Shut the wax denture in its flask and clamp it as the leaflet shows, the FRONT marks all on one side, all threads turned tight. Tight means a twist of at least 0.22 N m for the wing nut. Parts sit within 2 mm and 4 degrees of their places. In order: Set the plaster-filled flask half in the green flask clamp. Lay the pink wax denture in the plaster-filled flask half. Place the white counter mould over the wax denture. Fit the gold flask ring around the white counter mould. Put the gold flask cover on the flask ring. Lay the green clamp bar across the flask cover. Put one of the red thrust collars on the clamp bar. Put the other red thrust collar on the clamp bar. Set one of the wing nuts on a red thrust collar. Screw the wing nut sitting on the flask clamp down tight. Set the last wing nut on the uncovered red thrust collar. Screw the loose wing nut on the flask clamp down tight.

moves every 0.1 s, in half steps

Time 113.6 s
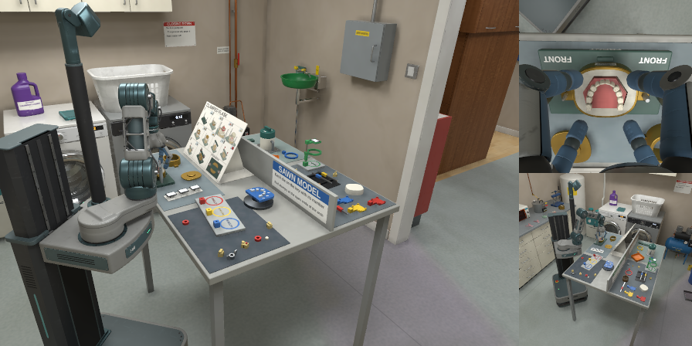C525 R388675635500600501520500598080t500450657i549500657m500549657r451500658e396581568

R515412493505504497500
R529406486517508494500
R544408480531512490500
R559418470546516487500
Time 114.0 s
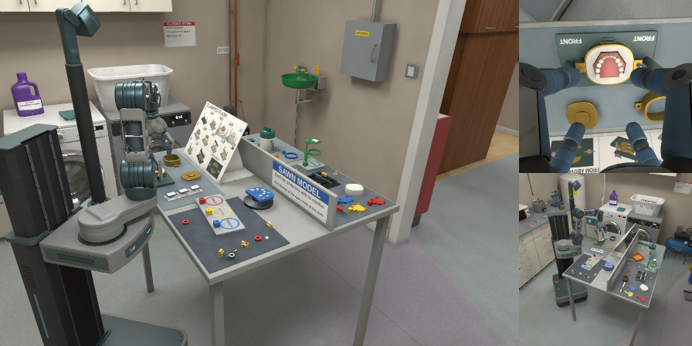C525 R394656633504599513525486596086t500448657i552500657m500552657r448500657e398578554

R570428465557518486500
R580442462557522486500
R587452462551522487500
R591462464537524491500
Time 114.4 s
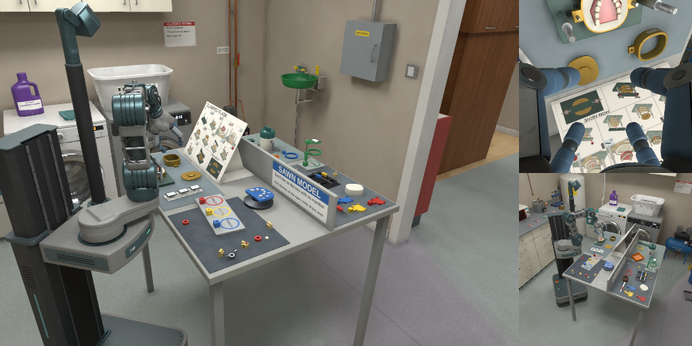C525 R410642626518585549535448578086t500447657i552500657m500552657r448500657e406582524

R593470463525526494500
R595476464512526497500
R597482463503526498500
R600486463500526500500
